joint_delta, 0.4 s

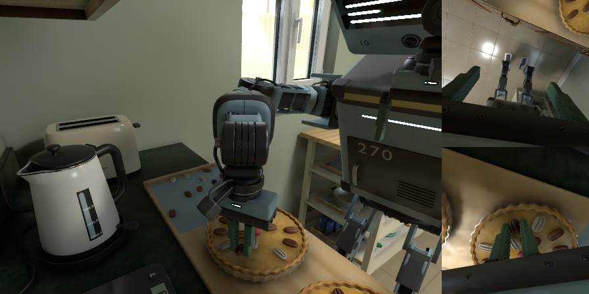R joints 125 10 -102 58 103 -87 24, 619 -76 65, 0 -1 -100, 39 -92 1, 17. L joints 145 28 -80 115 -56 99 -88, 339 82 251, 0 0 -100, 0 -100 0, 110. Torso joints 420. Base. Camera 875 186 413, -58 -73 -37, -78 63 -1

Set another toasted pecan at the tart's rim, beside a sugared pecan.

R489503498507492511505483 B500500500
